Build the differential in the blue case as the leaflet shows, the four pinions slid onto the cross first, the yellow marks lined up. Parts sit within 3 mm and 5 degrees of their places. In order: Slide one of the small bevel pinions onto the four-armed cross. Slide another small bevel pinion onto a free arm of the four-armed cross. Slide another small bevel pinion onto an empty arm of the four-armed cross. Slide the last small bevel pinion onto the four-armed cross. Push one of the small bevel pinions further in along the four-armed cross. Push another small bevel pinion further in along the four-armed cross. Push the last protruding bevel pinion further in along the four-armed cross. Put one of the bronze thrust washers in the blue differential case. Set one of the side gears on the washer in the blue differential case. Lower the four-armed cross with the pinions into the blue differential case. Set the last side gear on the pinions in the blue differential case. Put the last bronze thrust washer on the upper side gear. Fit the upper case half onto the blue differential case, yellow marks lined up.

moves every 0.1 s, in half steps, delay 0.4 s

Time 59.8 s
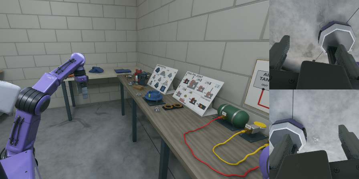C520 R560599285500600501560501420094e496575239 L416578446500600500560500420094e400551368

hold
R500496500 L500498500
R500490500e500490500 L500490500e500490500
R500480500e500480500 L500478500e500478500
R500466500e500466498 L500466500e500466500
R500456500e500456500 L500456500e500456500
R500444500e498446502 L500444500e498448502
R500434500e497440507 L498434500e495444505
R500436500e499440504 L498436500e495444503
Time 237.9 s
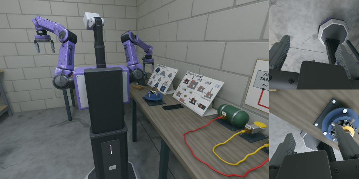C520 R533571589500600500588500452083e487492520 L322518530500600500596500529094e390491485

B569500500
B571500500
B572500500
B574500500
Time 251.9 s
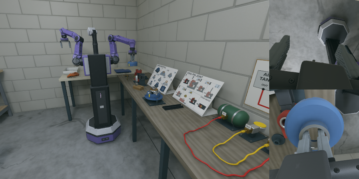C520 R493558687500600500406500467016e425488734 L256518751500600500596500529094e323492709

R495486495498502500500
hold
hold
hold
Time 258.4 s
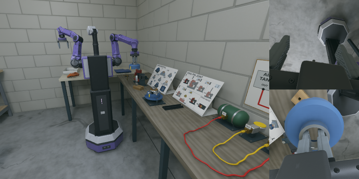C520 R501558637500600499404500473016e438487692 L268518713500600500596500529094e334491671

hold
B498500500
B495500500
B487500500
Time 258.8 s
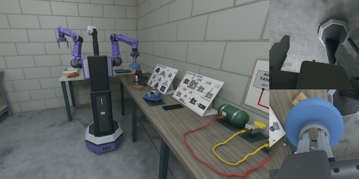C520 R502558634500600499404500473016e439487689 L269518710500600500596500529094e335491668

B476500500
B464500500
R499490488502500500500 B454500499
B446500499
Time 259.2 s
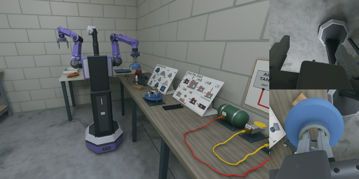C520 R502557633500600499404500473016e439487687 L269518709500600500596500529094e335491666

R499488494 B440500500
B435500500
B432500500
B431500499
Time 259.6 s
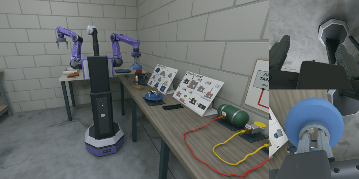C520 R506557620500600499404500473016e443487674 L273518696500600500596500529094e339492653

B433500500
B436500500
B441500500
B448500499
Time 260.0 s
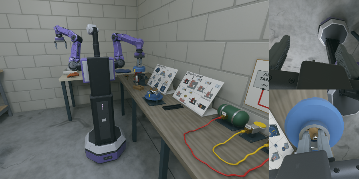C520 R514558594500600500404500473016e451487648 L281518671500600500596500528094e347491628

B457500500
B467500500
B477500500
B489500500
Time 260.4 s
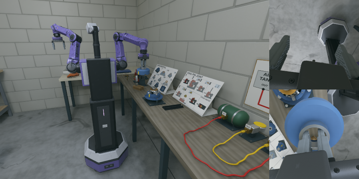C520 R522558567500600500404500473016e458487622 L289518643500600500596500528094e355491601

hold
hold
hold
hold
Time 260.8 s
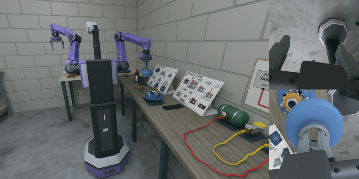C520 R526558552500600500404500474016e463487607 L293518629500600500596500528094e359491587

hold
hold
hold
hold
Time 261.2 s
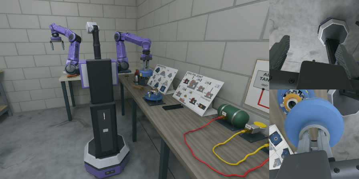C520 R526558553500600500404500473016e463487607 L293518630500600500596500528094e359492587

R496498501
R496500499
R496506499
R497510503
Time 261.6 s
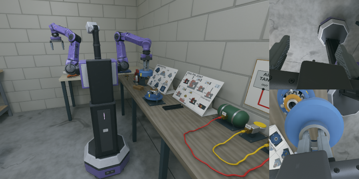C520 R526558552500600500404500474016e463487607 L293518629500600500596500528094e359491586

R495524507
R495540507
R495554507
R495560505
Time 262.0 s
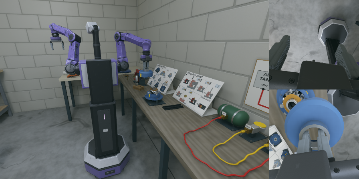C520 R526559552500600500404500474016e463487607 L293518629500600500596500528094e359492587

R495556505
R495546503
R495530503
R494518501
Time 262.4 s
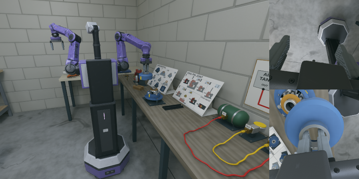C520 R526567553500600499404500473016e465487606 L293518629500600500596500528094e359491586

R496506501
hold
hold
hold
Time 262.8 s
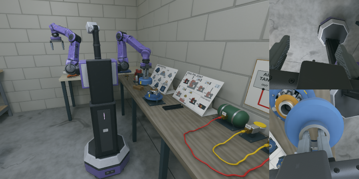C520 R526578554500600499404500473016e468486604 L293518629500600500596500528094e359491586

R496486499500502498500
hold
hold
hold
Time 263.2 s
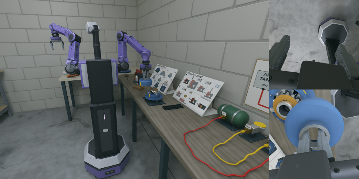C520 R525580554500600500404500474016e469486604 L293518629500600500596500528094e359491586

R498488500
hold
hold
hold
hold
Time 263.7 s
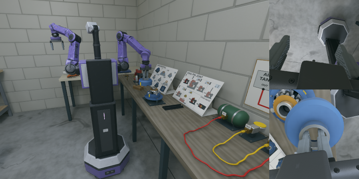C520 R525580554501600499403501474016e469486604 L293518629500600500596500528094e359491586

hold
R509492496
R525498492
R548508487e553498482
R566518483498500500500e587506495
R578526480e616518515
R580532480e627530529
R566532483498500498500e613536530
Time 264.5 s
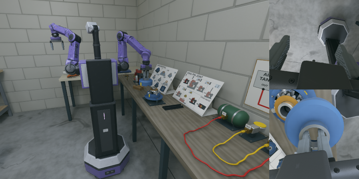C520 R527581554501600499403501474016e471486603 L293518629500600500596500528094e359491586

R548530487e590534527
R524524490e562528521
R509518494e540520515
R497516497e525514511
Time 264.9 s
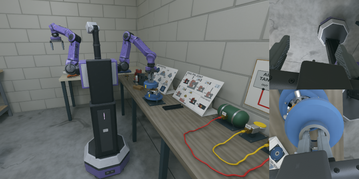C520 R539586551500600499403500474016e488488603 L293518629500600500596500528094e359492586

R496514499e519512510
R494514501e519512510
R496512501e516510509
R496508499e512508508
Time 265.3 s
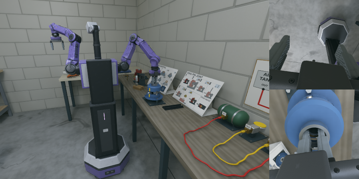C520 R546593549501600498403500474016e501493606 L293518629500600500596500528094e359491586

R496504499e510506506
Re503504505
R498492498
hold
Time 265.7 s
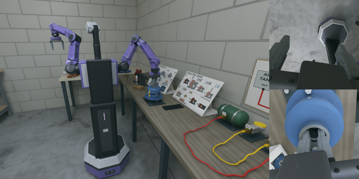C520 R546598549501600498403500474016e505495607 L293518629500600500596500528094e359491587

hold
hold
hold
R498488500498500500492
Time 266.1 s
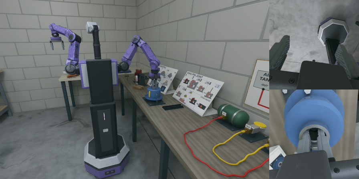C520 R546600549501600499403500474016e507496607 L293518629500600500596500528094e359491587

Re502506518
R496488501498500500497
R498494500e509512523
R500486500500500500507e506512527
R500468502500500500518e505516540
R496438511e490516558
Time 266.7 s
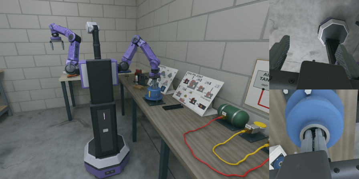C520 R546598549501600499403500474007e506496608 L293518629500600500596500528094e359491586

R493410524500500500534e468508565
R486398548e440500571
R481398570500500500522
R479416572
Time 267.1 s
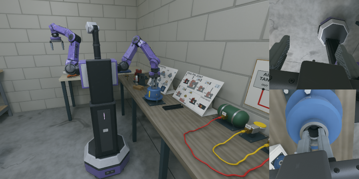C520 R546596549501600498403500474018e508498612 L293518629500600500596500528094e359491587

R483436561
R488462540
hold
R499494506
